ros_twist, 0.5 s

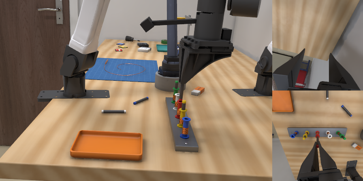R 261 -49 108, -2 -1 -100, -100 -4 2, 7. L 400 296 125, 1 -3 -100, 8 100 -2, 75. Camera 842 -249 281, -93 15 -32, 15 99 4

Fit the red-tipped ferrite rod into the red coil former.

right_twist: {linear: {x: 0.001, y: 0.002, z: -0.013}, angular: {x: -0.03, y: 0.02, z: 0.00}}
right_gripper: {position: 0.000}
left_twist: {linear: {x: 0.000, y: 0.000, z: 0.000}, angular: {x: 0.00, y: 0.00, z: 0.00}}
left_gripper: {position: 0.075}
